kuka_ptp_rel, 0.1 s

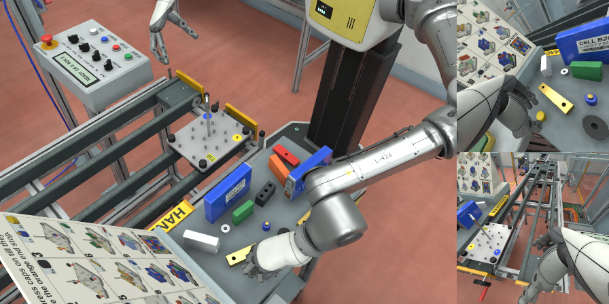R joints 44 65 -22 105 -96 82 -127, 564 -228 173, -25 46 -85, 96 -1 -29, 104, tips 9 -10 133, 25 112 135, 7 113 135, -11 113 131. L joints 76 63 -87 72 107 -36 -12, 789 399 41, 0 0 -100, -87 50 0, 33, tips 15 -26 134, 26 -75 136, 7 -75 135, -11 -43 71. Torso joints 705. Base. Camera 1049 573 815, -41 -48 -78, -77 64 0

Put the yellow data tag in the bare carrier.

L: PTP_REL {A1 -0.25, A2 -0.19, A3 0.00, A4 -0.12, A5 -0.11, A6 0.23, A7 -0.01}
L: GRIP(33.1)
